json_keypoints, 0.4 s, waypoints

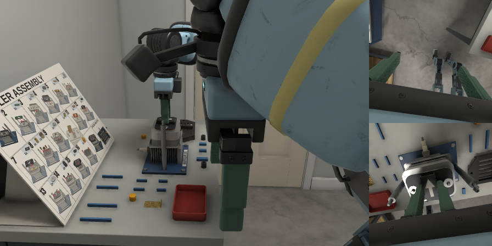R 512 -252 138, 1 0 -100, -4 -100 0, 25. L 411 287 282, 0 0 -100, 0 -100 0, 110. Base. Camera 452 575 471, 1 -92 -39, -100 -1 0
{"right": {"points": [511.4, -252.2, 258.2, 513.1, -229.8, 138.2, 511.3, -274.9, 138.2]}, "left": {"points": [411.2, 286.7, 401.6, 411.3, 221.6, 281.6, 411.3, 351.6, 281.6]}, "base": [0.0, 0.0, 0.000]}

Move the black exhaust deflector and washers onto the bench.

{"right": {"points": [511.6, -257.7, 294.5, 512.9, -247.8, 174.5, 512.2, -267.8, 174.6]}, "base": [-0.1, 0.1, 0.000]}
